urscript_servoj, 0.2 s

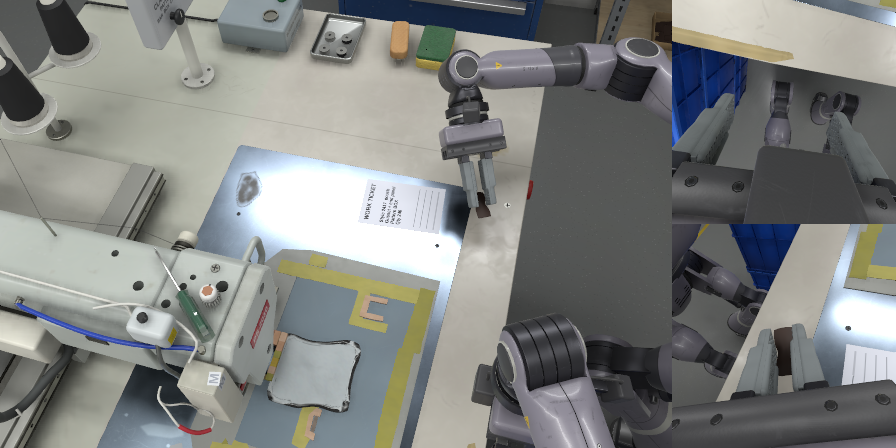R joints 85 43 -78 68 -40 95 -85, 475 -188 63, -36 75 -55, 90 43 0, 18. L joints 126 40 -96 98 120 -103 60, 399 195 173, 0 0 -100, 0 -100 0, 94. Torso joints 166. Camera 479 442 936, 20 -51 -84, -96 -28 -7
servoj([1.4763, 0.7581, -1.3558, 1.1866, -0.7022, 1.6554, -1.4919]) # right
rq_move(206) # right
servoj([2.1992, 0.7007, -1.6705, 1.7149, 2.0951, -1.8019, 1.0520]) # left
rq_move(0) # left
set_torso([0.166])

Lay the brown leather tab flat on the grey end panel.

servoj([1.5089, 0.6991, -1.3909, 1.1539, -0.7093, 1.6087, -1.4486]) # right
rq_move(207) # right
